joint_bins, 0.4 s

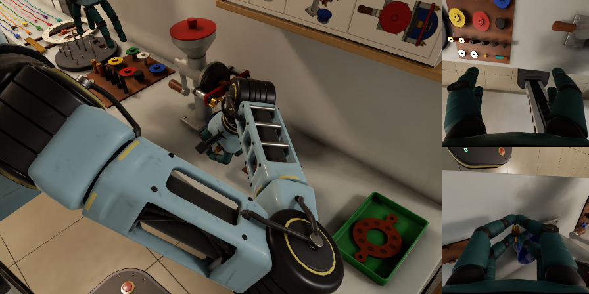R joints 24 56 -44 119 -106 68 141, 396 -135 52, 6 49 -87, 9 86 50, 0, tips 19 -5 130, 19 6 130, -19 9 130, -19 -6 131. L joints 90 65 -80 118 95 -98 142, 417 253 223, 0 0 -100, 0 -100 0, 112, tips 19 66 131, 19 -66 131, -19 -66 131, -19 66 131. Torso joints 704. Base. Camera -2 -539 595, 52 51 -69, 64 -76 -8

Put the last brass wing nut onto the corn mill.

116 124 156 85 204 112 54 0 128 128 128 128 128 128 128 128 128 128 128 128 128 128 128 128 128 128 128 255 128 128 128 128 128 128 128 128 128 128 128 128 128 128 128 128
